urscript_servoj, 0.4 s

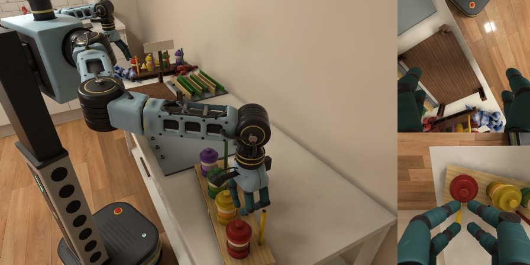R joints 100 124 -101 69 86 -85 -122, 102 -742 206, 1 0 -100, 39 92 1, 8, tips 18 -12 131, 19 13 131, -19 12 131, -19 -12 131. L joints 83 65 -76 125 -91 99 -172, 395 233 297, 4 3 -100, -62 78 0, 112, tips 19 66 131, 19 -66 131, -19 -66 131, -19 66 131. Torso joints 754. Base. Camera -285 -974 707, 60 58 -55, 68 -73 -5
servoj([1.7529, 2.1618, -1.7700, 1.2020, 1.5053, -1.4794, -2.1226]) # right
rq_move(237) # right
set_thumb([0.018, -0.012, 0.131]) # right
set_index([0.019, 0.013, 0.131]) # right
set_middle([-0.019, 0.012, 0.131]) # right
set_ring([-0.019, -0.012, 0.131]) # right
servoj([1.4480, 1.1365, -1.3196, 2.1846, -1.5805, 1.7208, -3.0040]) # left
rq_move(0) # left
set_thumb([0.019, 0.066, 0.131]) # left
set_index([0.019, -0.066, 0.131]) # left
set_middle([-0.019, -0.066, 0.131]) # left
set_ring([-0.019, 0.066, 0.131]) # left
set_torso([0.754])
set_base([0.000, 0.000, 0.0000])

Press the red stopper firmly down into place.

servoj([1.7814, 2.1449, -1.8794, 1.1800, 1.5114, -1.4038, -2.1174]) # right
rq_move(255) # right
set_thumb([0.018, -0.004, 0.131]) # right
set_index([0.019, 0.005, 0.131]) # right
set_middle([-0.019, 0.005, 0.131]) # right
set_ring([-0.019, -0.004, 0.131]) # right
set_base([0.000, 0.000, -0.0001])
